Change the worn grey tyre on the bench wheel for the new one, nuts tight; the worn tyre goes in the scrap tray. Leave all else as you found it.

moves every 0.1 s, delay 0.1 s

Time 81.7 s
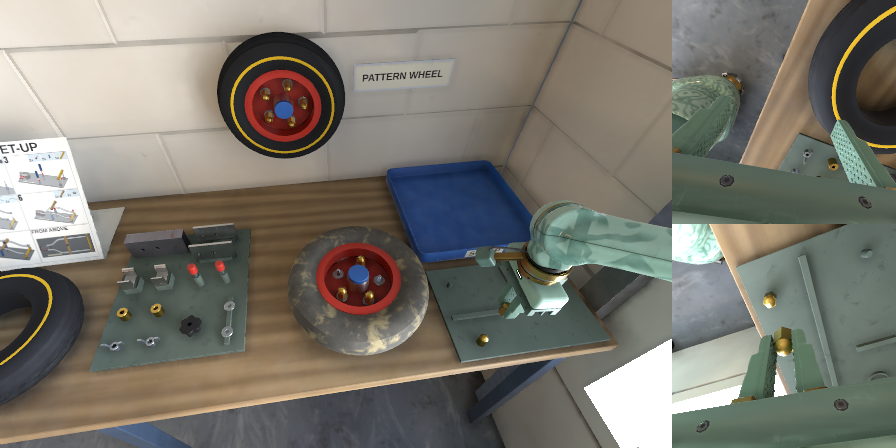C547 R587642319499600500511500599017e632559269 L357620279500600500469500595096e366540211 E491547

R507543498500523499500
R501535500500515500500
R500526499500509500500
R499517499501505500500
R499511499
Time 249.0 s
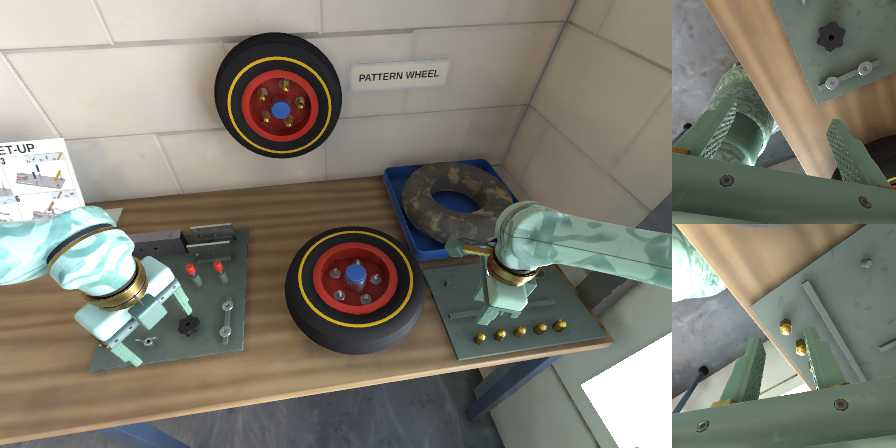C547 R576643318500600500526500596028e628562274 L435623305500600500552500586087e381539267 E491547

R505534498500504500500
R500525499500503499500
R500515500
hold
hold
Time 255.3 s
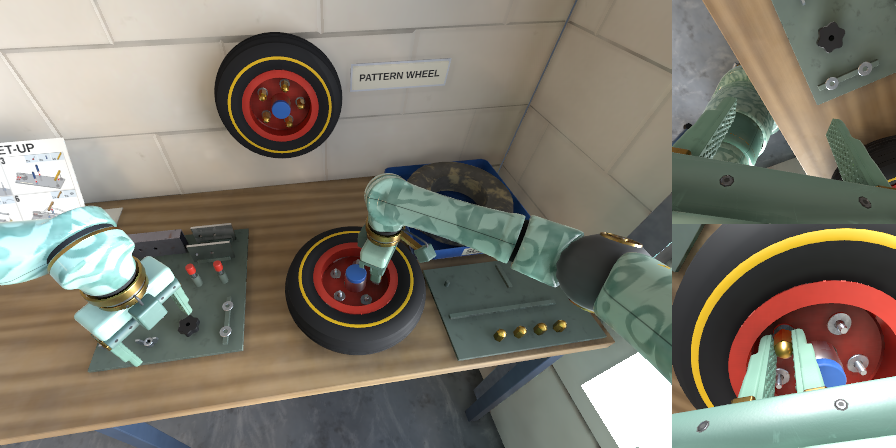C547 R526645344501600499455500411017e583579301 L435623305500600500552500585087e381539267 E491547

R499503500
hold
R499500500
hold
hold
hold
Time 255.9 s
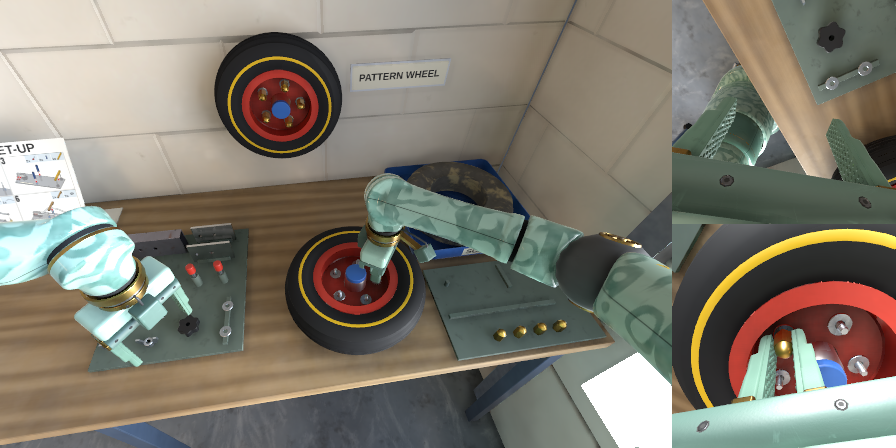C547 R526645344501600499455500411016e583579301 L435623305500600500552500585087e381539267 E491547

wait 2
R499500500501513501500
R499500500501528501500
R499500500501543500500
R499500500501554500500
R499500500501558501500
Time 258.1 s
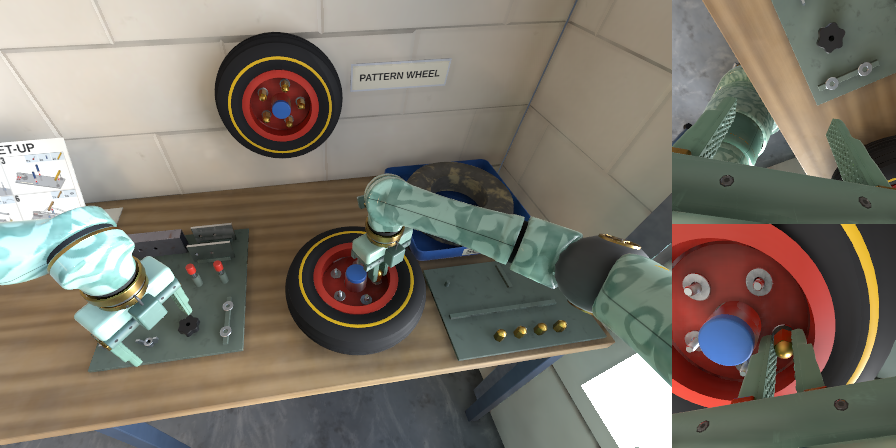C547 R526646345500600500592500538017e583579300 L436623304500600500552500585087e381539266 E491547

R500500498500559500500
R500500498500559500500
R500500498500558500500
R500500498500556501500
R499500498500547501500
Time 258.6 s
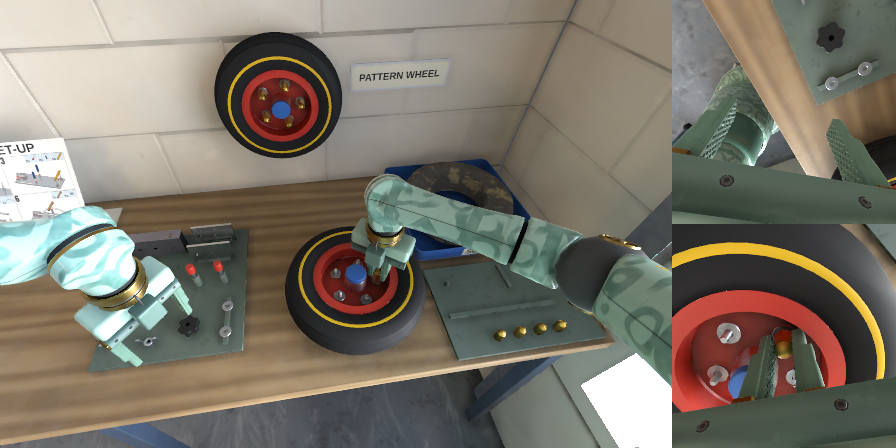C547 R526646345500600500575500434016e583579301 L435623305500600500552500585087e381539266 E491547

R499500498500535500500
R499500498500519500500
R499500498500506500500
hold
hold
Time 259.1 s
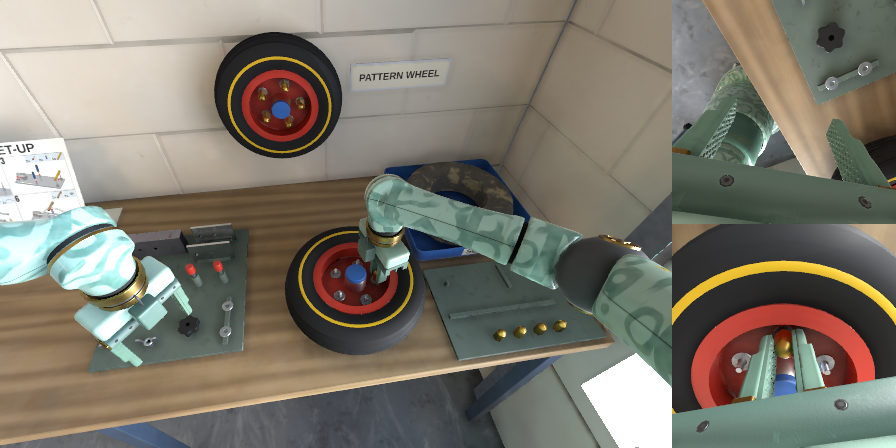C547 R526646344500600500540500408016e583579301 L435623305500600500552500585087e381539266 E491547

R499500499500500500510
R499500499500500500507
hold
hold
R500499499500488500500
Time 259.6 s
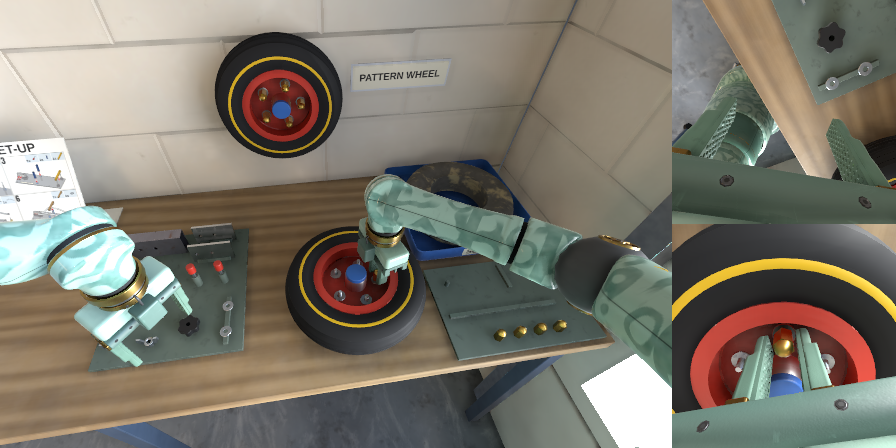C547 R526646344500600500539500408023e583580301 L436623305500600500552500585087e381539266 E491547

R500499499500468500500
R500500500500453500500
R500500500500445500500
R500500500500442500500
R501499500500442500500
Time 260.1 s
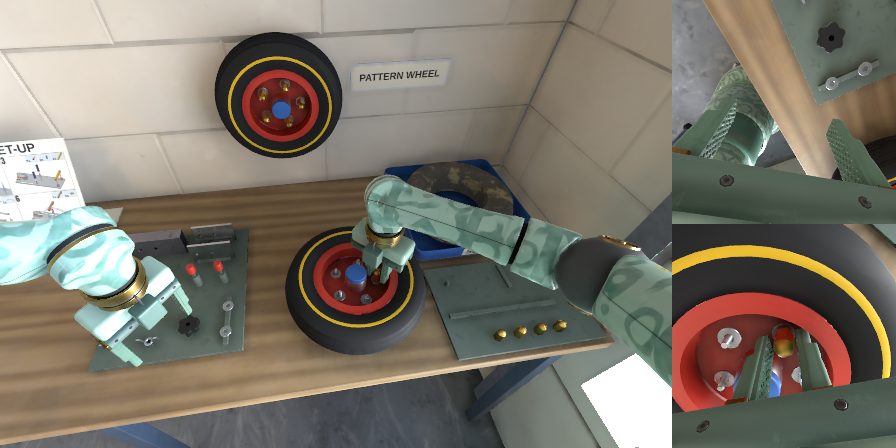C547 R526646344500600500596500470023e583580301 L436623305500600500552500585087e381539266 E491547

R500499499500442500500
R500500499500441499500
R500500499500441499500
R500499500500441500500
R500499500500441500500
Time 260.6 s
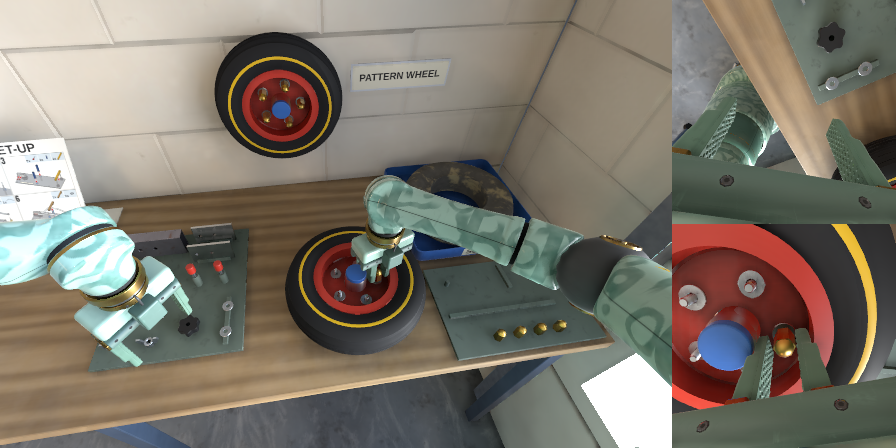C547 R526646344500600500576500565023e583579301 L436623305500600500552500585087e381539266 E491547

R500500500500442499500
R500500500500441499500
R500499500500441500500
R500499499500442500500
R500500499500442499500
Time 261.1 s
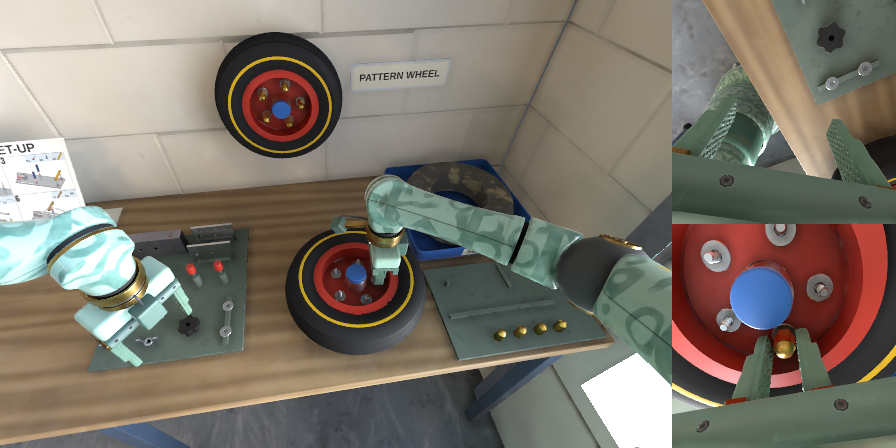C547 R526646344499600500475500597023e583579301 L436623305500600500552500585087e381539266 E491547

R500500500500441499500
R500499500500441500500
R501499499499441500500
R501500499500441500500
R500500500500442500500
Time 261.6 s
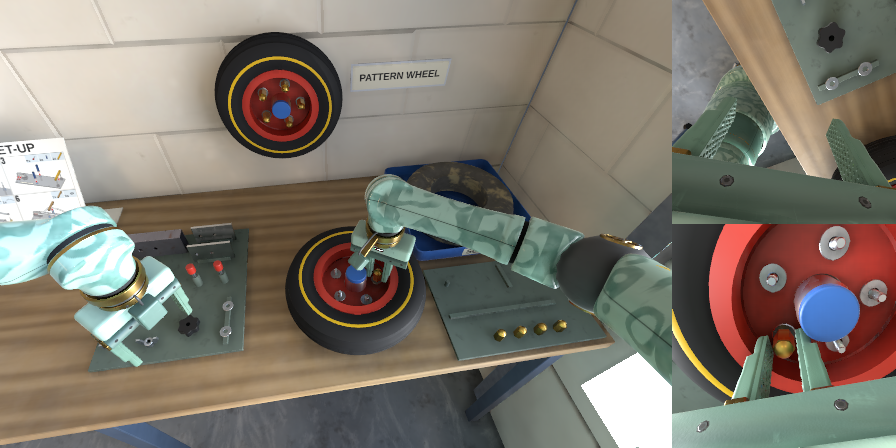C547 R526646344500600499402500519023e583579301 L436623305500600500552500585087e381539266 E491547

R500500500500442500500
R500499500500443500500
R500499499500447500500
R500500499500461500500
R500500500500482500500
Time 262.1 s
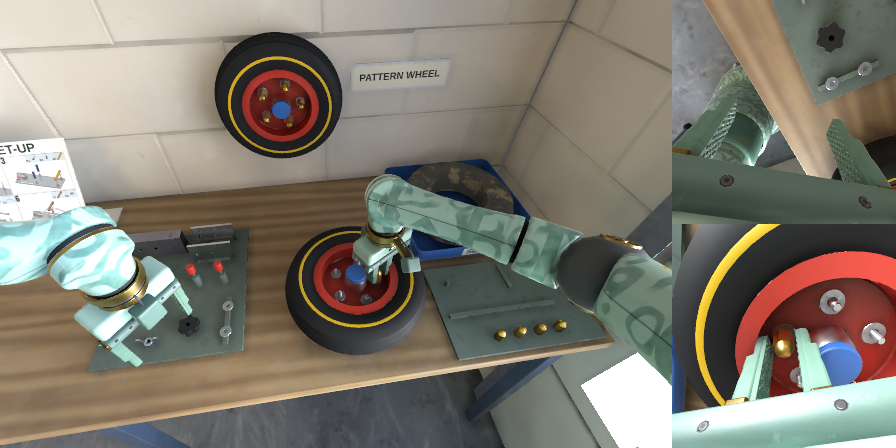C547 R526646344500600500434500425023e583579301 L436623305500600500552500585087e381539266 E491547

R500500500500496500489
hold
R500499499
hold
R500499499500511500495
R500499499500531500500
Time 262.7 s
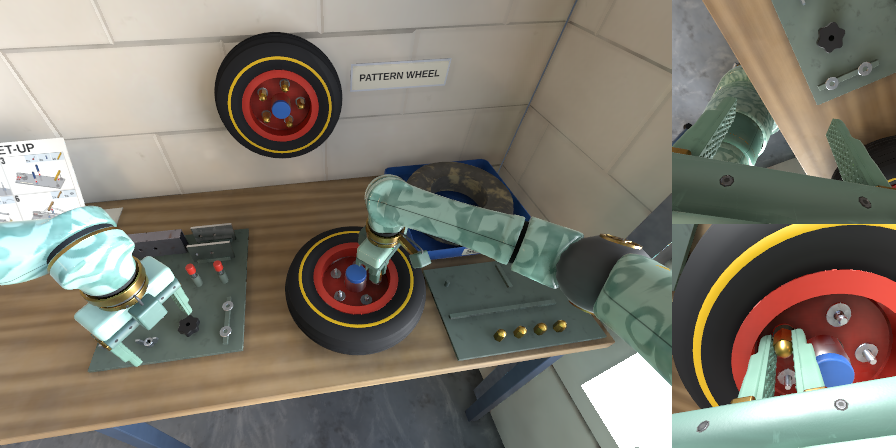C547 R526646344500600500439500421017e583579301 L436623305500600500552500585087e381539266 E491547

R500499499500547500500
R500499499500555500500
R500499499500558500500
R500499499500559500500
R500499499501559500500
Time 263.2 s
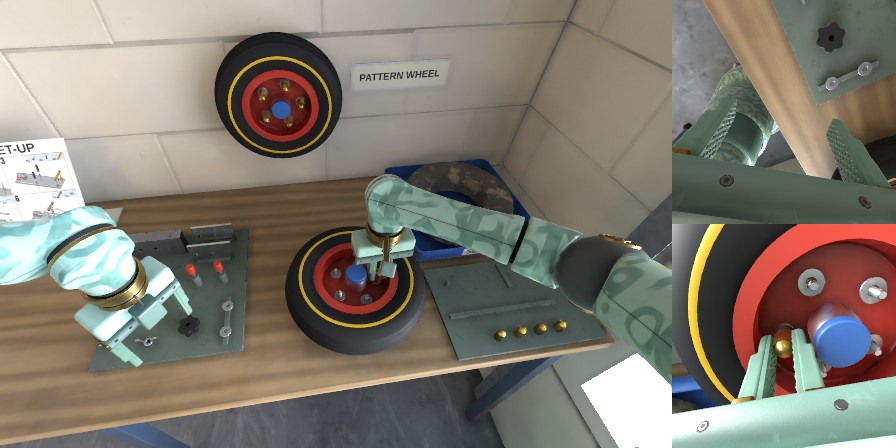C547 R526646344500600500400500504017e583579301 L436623305500600500552500585087e381539266 E491547

R500499499501558500500
R500499499500558500500
R500499499500559500500
R500499499500559500500
R500499499500559501500
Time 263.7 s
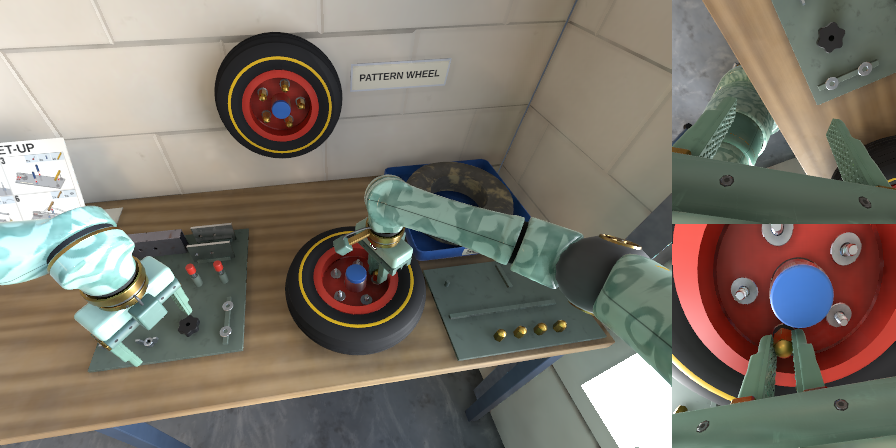C547 R526646344500600500460500592017e583579301 L436623305500600500552500585087e381539266 E491547

R500499499501558501500
R500499499500558500500
R500500499500559500500
R500500499501559500500
R500500499500559500500
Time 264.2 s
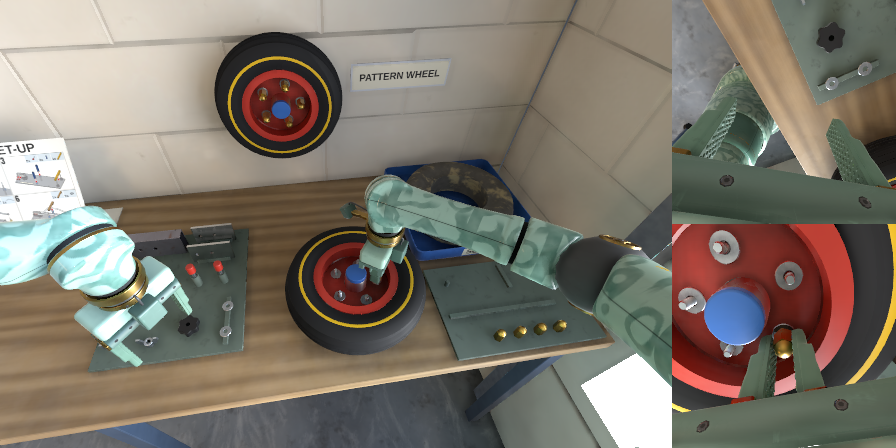C547 R526646344500600500565500576017e583579301 L436623305500600500552500585087e381539266 E491547

R500500499500559500500
R500500499501559500500
R500500499501558501500
R500500499501558501500
R500500499500559500500
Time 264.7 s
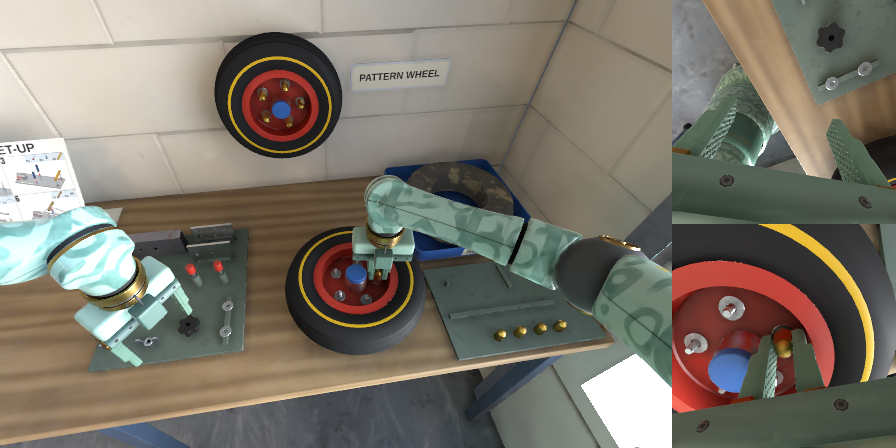C547 R526646344500600500593500464017e583580300 L436623305500600500552500585087e381539266 E491547

R500500499500557500500
R500500499500553501500
R500500499500539500500
R500499499500518500500
hold
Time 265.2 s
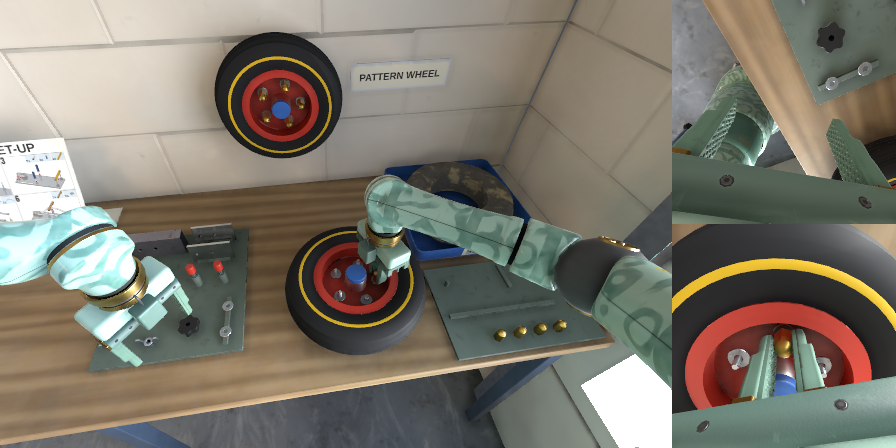C547 R526646344500600500541500409017e583580300 L436623305500600500552500585087e381539266 E491547

hold
R500499499500500500510
R500499499500500500507
hold
hold
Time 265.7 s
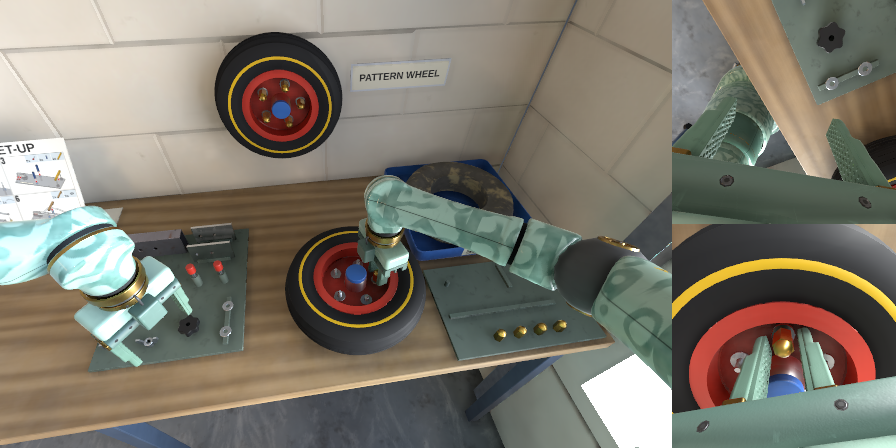C547 R526646344500600500540500408024e583580301 L436623305500600500552500585087e381539266 E491547

R500500500500497500500
R500500500500479500500
R500500500500459500500
R500500500500448500500
R500499499500444500500
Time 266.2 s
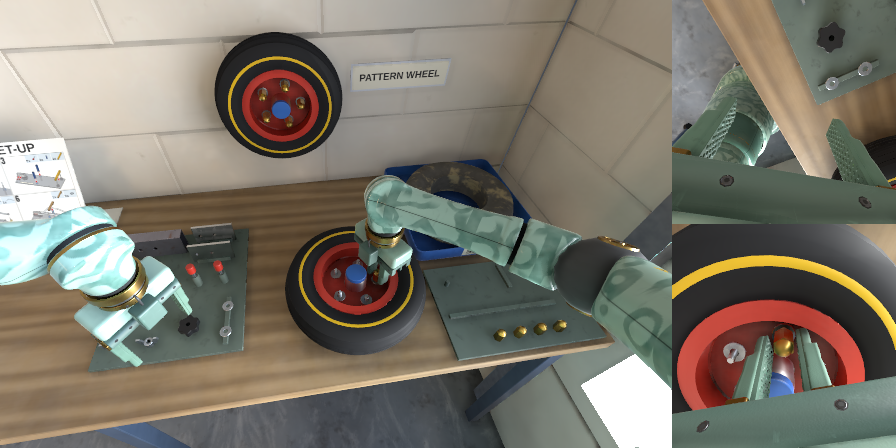C547 R526646344500600500581500441024e583580301 L436623305500600500552500585087e381539266 E491547

R501499499500442500500
R501500500500441500500
R500500500500441500500
R500499500500441499500
R500499500500442499500
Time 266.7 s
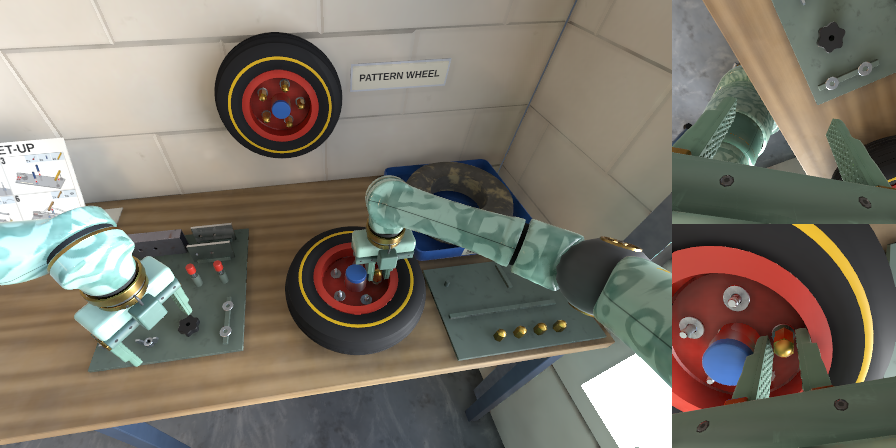C547 R526646344499600500593500536024e583580301 L436623305500600500552500585087e381539266 E491547

R500500499500442500500
R500500499500441500500
R500499500500441499500
R500499500500441499500
R500500500500442500500
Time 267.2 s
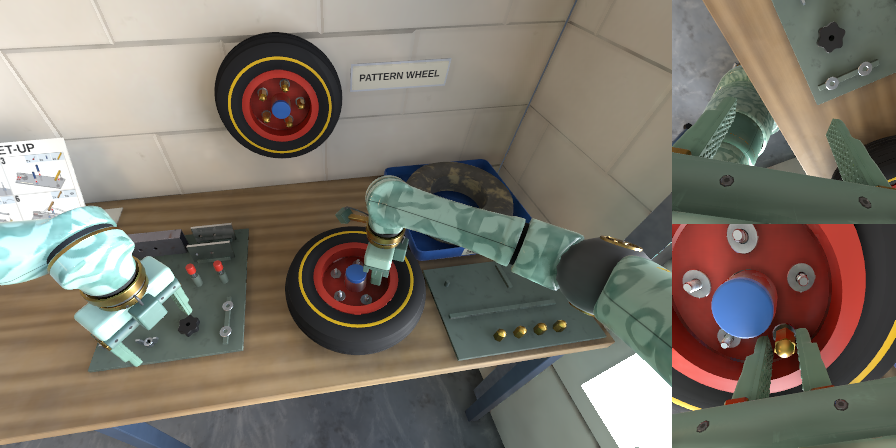C547 R526646344500600500497500600024e583579301 L436623305500600500552500585087e381539266 E491547

R500500500500442500500
R500500499500441499500
R500499499500441499500
R500499500500441500500
R501500500499442500500
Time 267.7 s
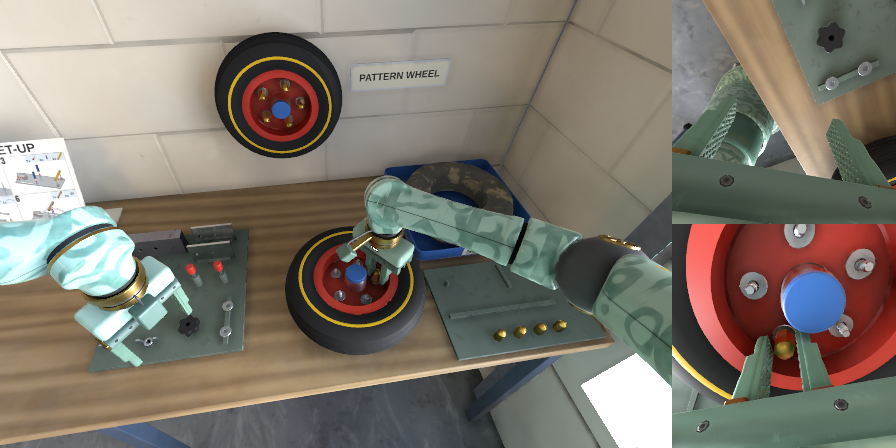C547 R526646344500600500414500551024e583579301 L436623305500600500552500585087e381539266 E491547

R501500500499442500500
R500499499500441500500
R500499499500442500500
R500500499500445500500
R500500500500452500500
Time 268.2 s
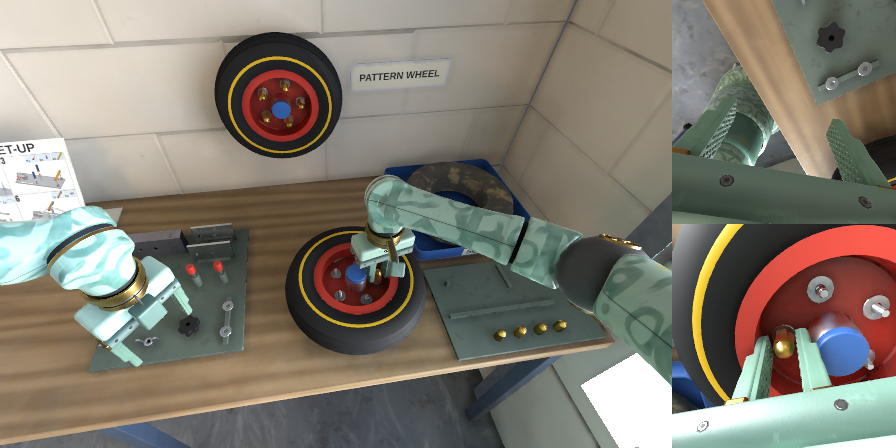C547 R526646344500600500422500437024e583579301 L436623305500600500552500585087e381539266 E491547

R500499500500471500500
R500499500500490500489
hold
hold
hold
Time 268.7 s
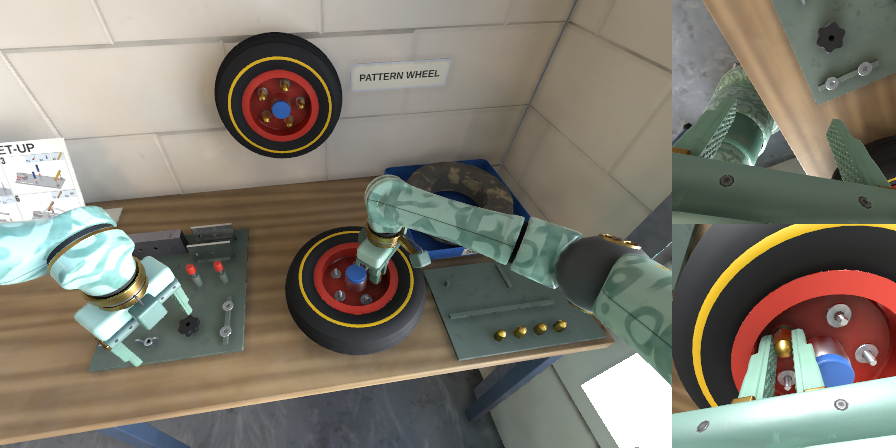C547 R526646344500600500441500419017e583579301 L436623305500600500552500585087e381539266 E491547

R500500499500504500495
R500500499500521500500
R500500499500540500500
R500500499500552500500
R500500499501557500500
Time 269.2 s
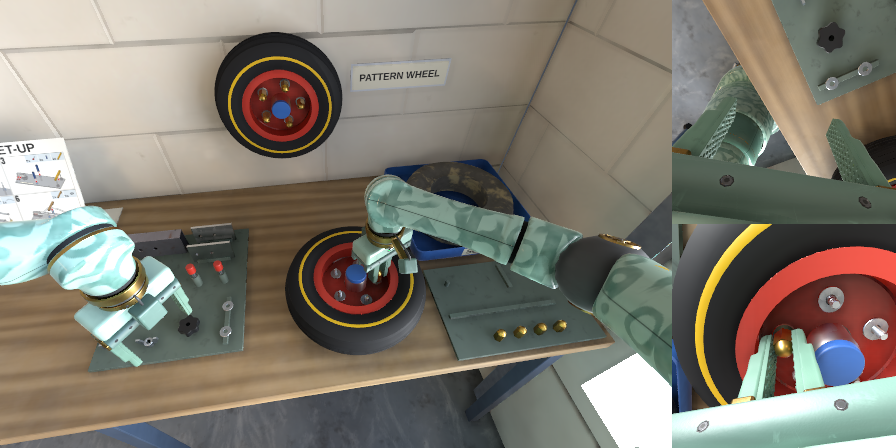C547 R526646344500600500404500471017e583579301 L436623305500600500552500585087e381539266 E491547

R500500499501558500500
R500500499500558500500
R500500499500559500500
R500500499501559500500
R500500499501558500500
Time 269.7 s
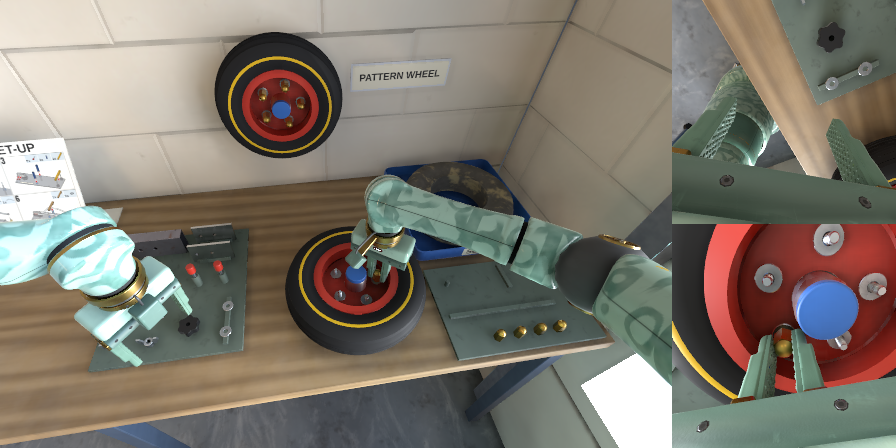C547 R526646344500600500424500565017e583579301 L436623305500600500552500585087e381539266 E491547

R500500499500558500500
R500500499500559501500
R500500499501559501500
R500500499500559500500
R500500499500559500500
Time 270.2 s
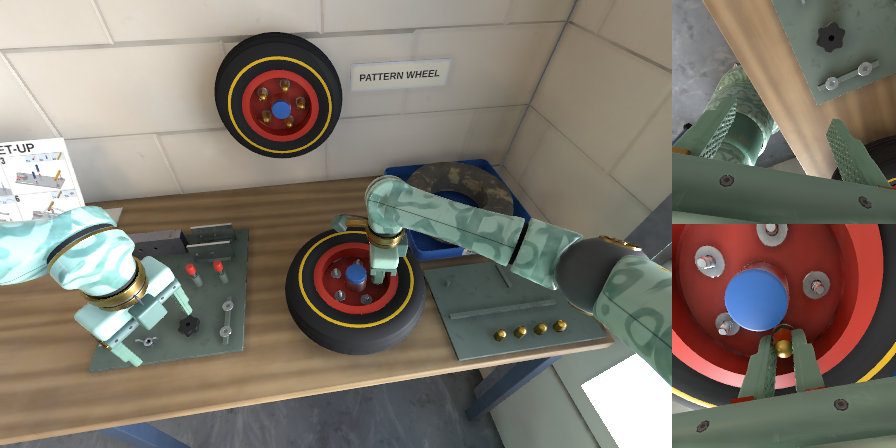C547 R526646344500600500526500597017e583580300 L436623305500600500552500585087e381539266 E491547

R500500499500559500500
R500500499500558500500
R500500499501558500500
R500500499501559500500
R500500499501559501500
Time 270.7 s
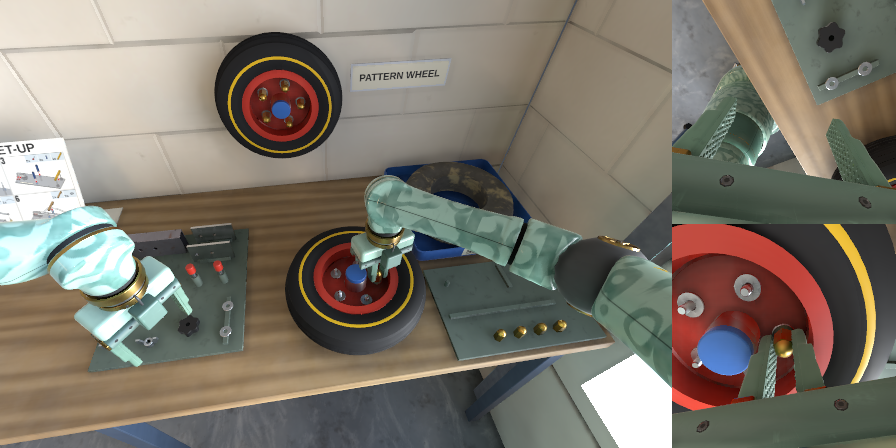C547 R526646344500600500598500519017e583580300 L435623305500600500552500585087e381539266 E491547

R500500499501558501500
R500500499500558500500
R500500499500558500500
R500500499500555501500
R500500499500548501500
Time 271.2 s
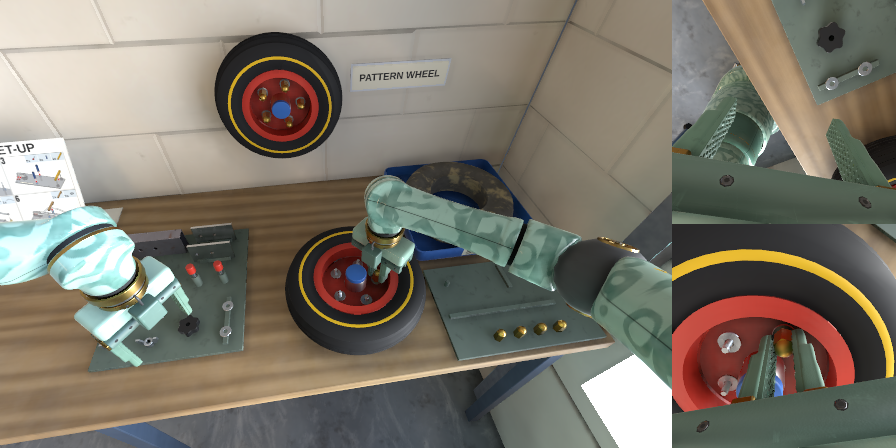C547 R526646344500600500555500416017e583580300 L436623305500600500552500585087e381539266 E491547

R500500499500529500500
R500500499500510500500
hold
hold
R500500499500500500510
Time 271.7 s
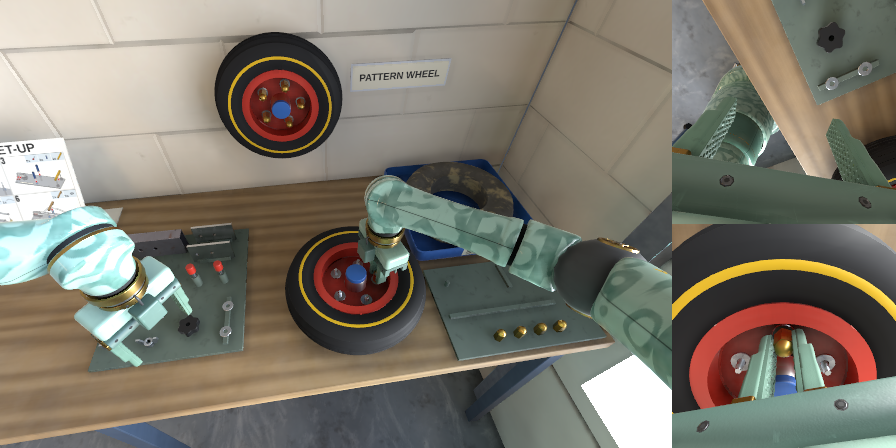C547 R526646344500600500539500408018e583580300 L436623305500600500552500585087e381539266 E491547

R500500499500500500507
hold
hold
R500499500500488500500
R500499500500468500500
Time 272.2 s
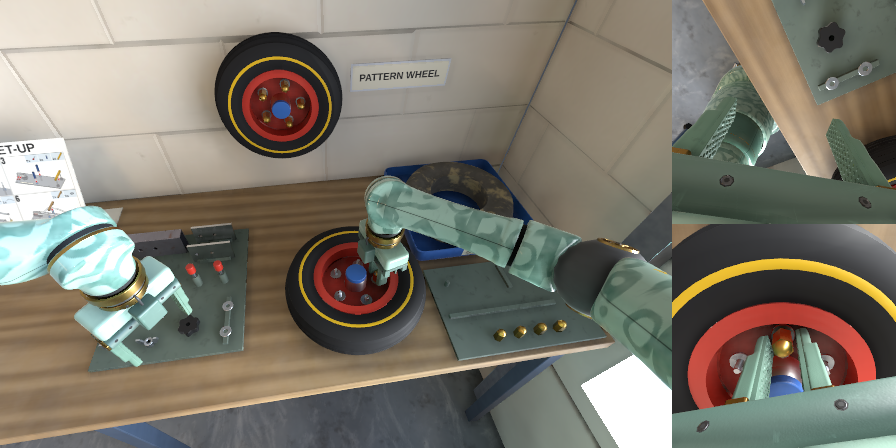C547 R526646344500600500552500414024e582580300 L436623305500600500552500585087e381539266 E491547

R500499500500453500500
R500500500500445500500
R500500500500442500500
R500500500500442500500
R500499499500441500500
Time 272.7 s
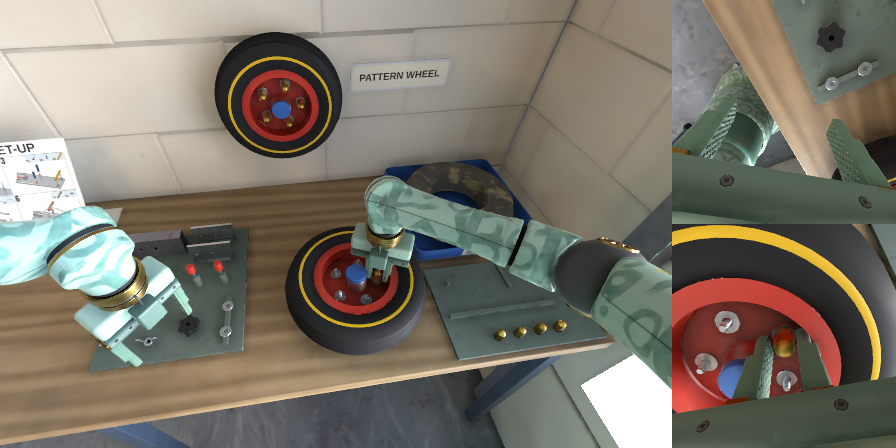C547 R526646344500600500600500492024e583580300 L436623305500600500552500585087e381539266 E491547

R500499499500441500500
R501500500500441499500
R501500500500442499500
R500500499500442500500
R500499499500441500500
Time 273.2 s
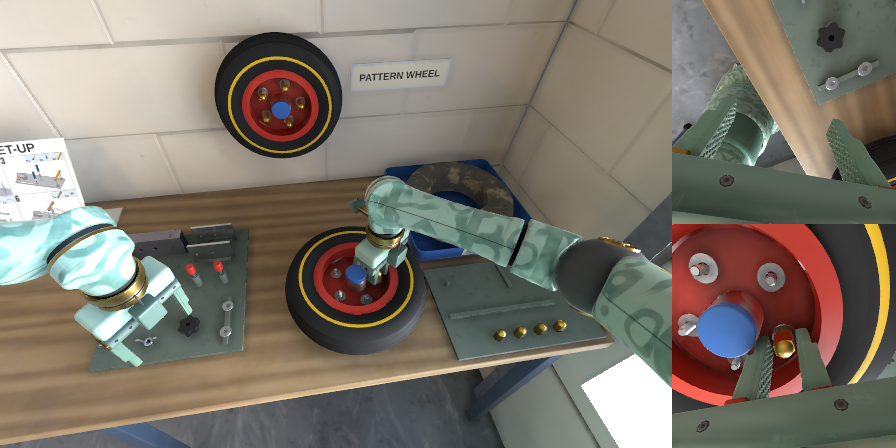C547 R526646344500600500551500586024e583580300 L436623305500600500552500585087e381539266 E491547

R500499500500441499500
R500500500500442499500
R500500500500441500500
R500500499499441500500
R500499499500441500500
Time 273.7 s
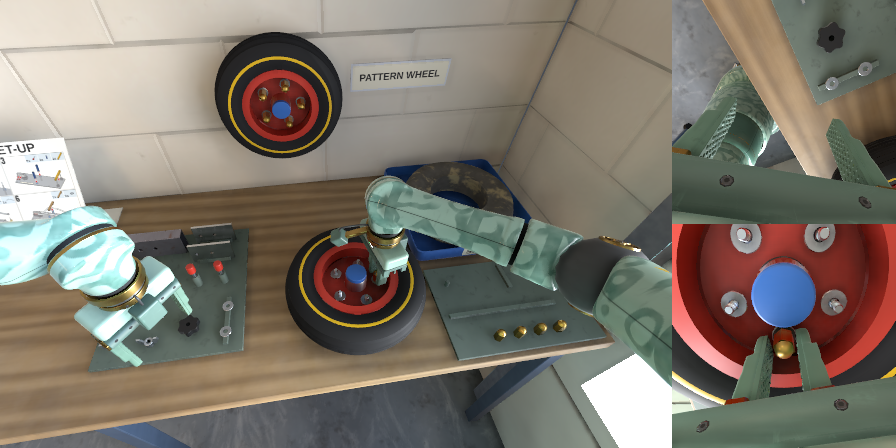C547 R526646344500600499435500576024e583580301 L436623305500600500552500585087e381539266 E491547

R500499500500442500500
R500500500500442499500
R500500500500441500500
R500499499500441500500
R500499499500441500500
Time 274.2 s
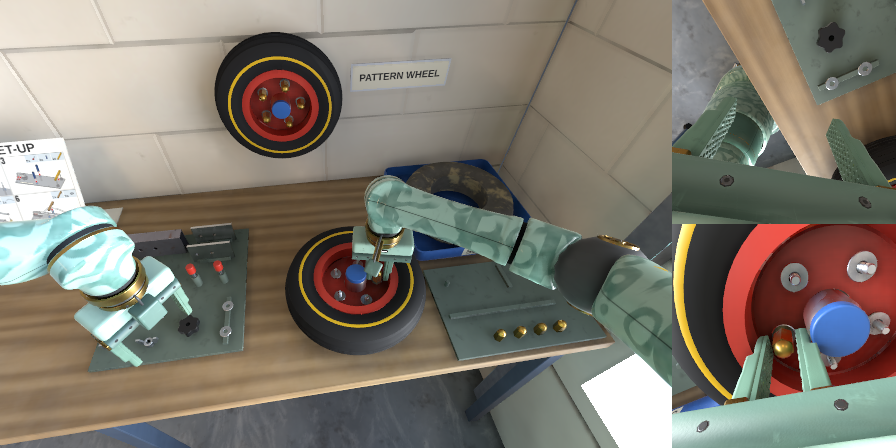C547 R526646344500600500403500475024e583580301 L436623305500600500552500585087e381539266 E491547

R500500500500443500500
R500500500500448500500
R500500499500461500500
R501499499500482500500
R501499500500496500489
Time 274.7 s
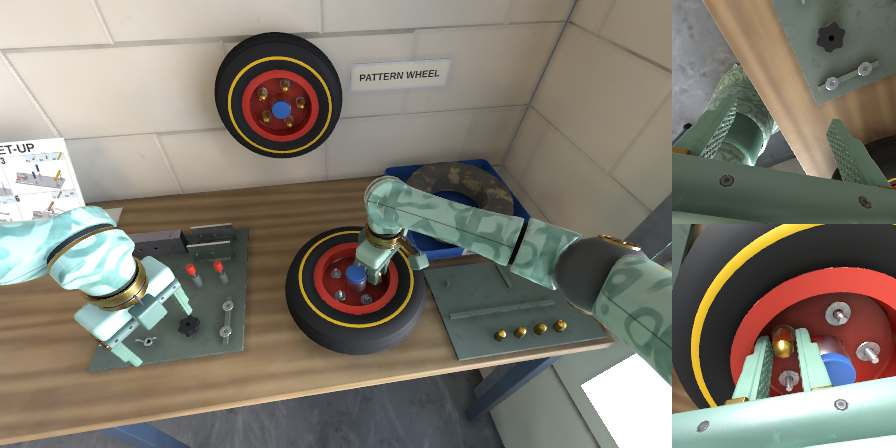C547 R526646344500600500440500420024e583579301 L436623305500600500552500585087e381539266 E491547

R500500500
hold
hold
R499500499500511500495
R499500499500531500500
R499500500500547500500
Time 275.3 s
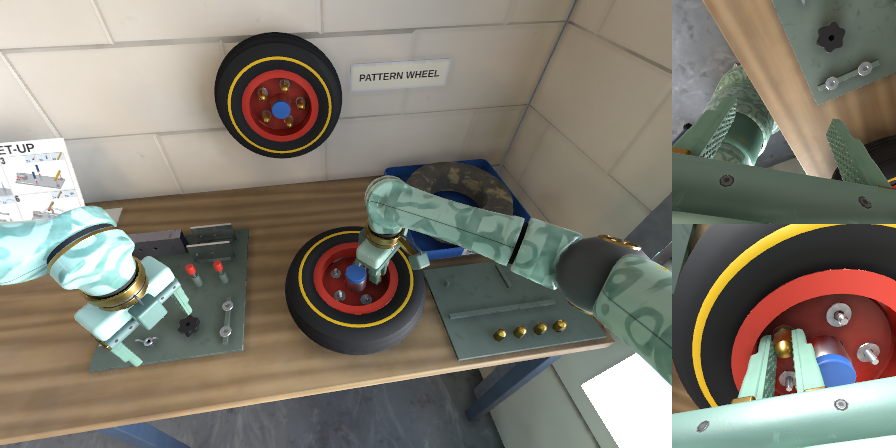C547 R526646344500600500430500428017e583579301 L435623305500600500552500585087e381539266 E491547

R500500500500555500500
R500500500500558500500
R500500500501559500500
R500500500501559500500
R500500500501559500500
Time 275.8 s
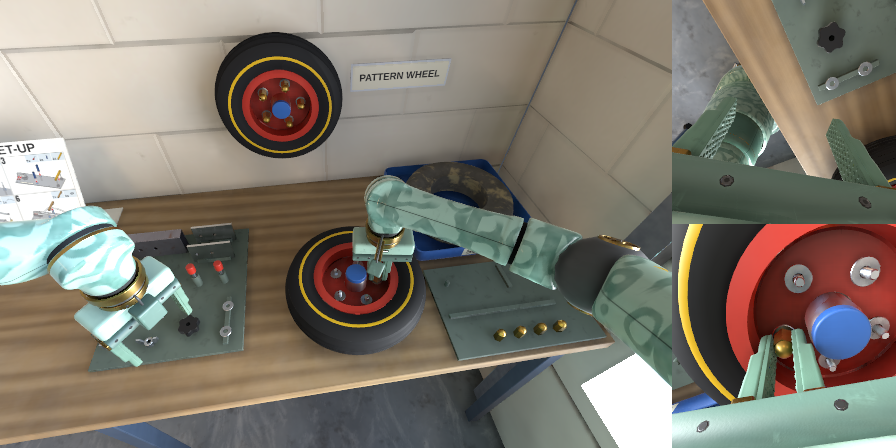C547 R526646344500600500403500526017e583580301 L436623305500600500552500585087e381539266 E491547

R500500500501559500500
R500500500501558501500
R500500500500558501500
R500500500500559500500
R500500499500559500500
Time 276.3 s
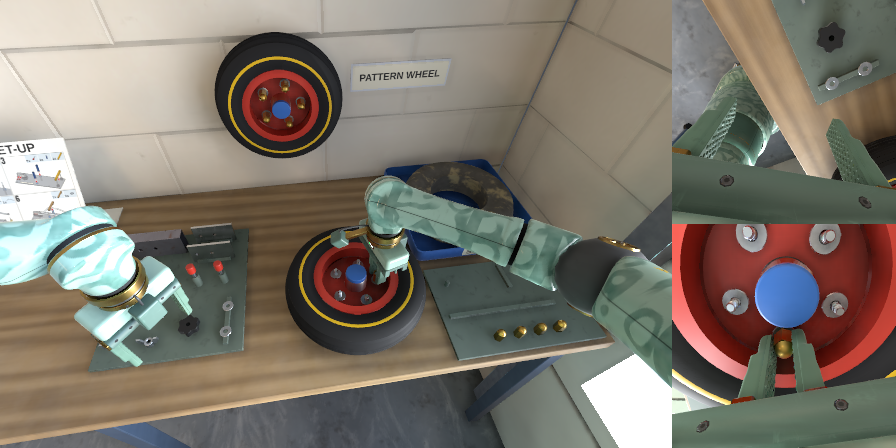C547 R526646344500600500492500600017e582580301 L436623305500600500552500585087e381539266 E491547

R500500499500559500500
R500500499501559500500
R500500499501558500500
R500500499500558500500
R500500499500559501500
